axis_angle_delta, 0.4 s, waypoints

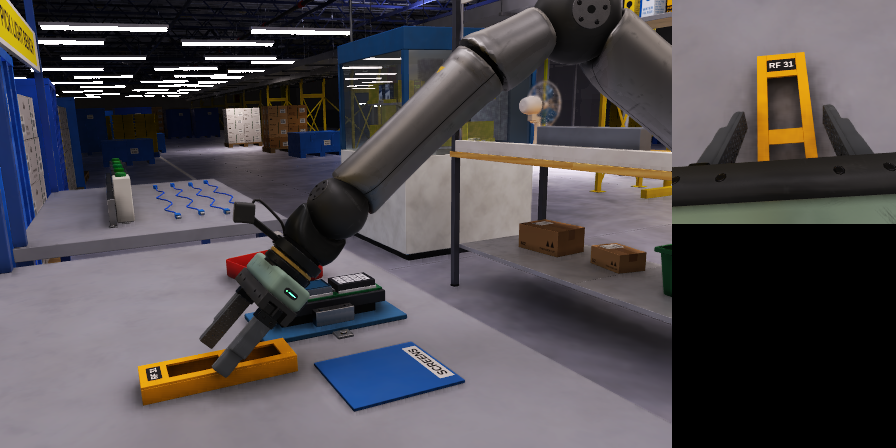R 724 -231 886, 72 1 -69, 1 -100 0, 76. Camera 815 393 1161, -36 -91 -20, -93 38 -4

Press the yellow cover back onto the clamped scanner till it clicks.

position: 0.0 -0.1 -1.6
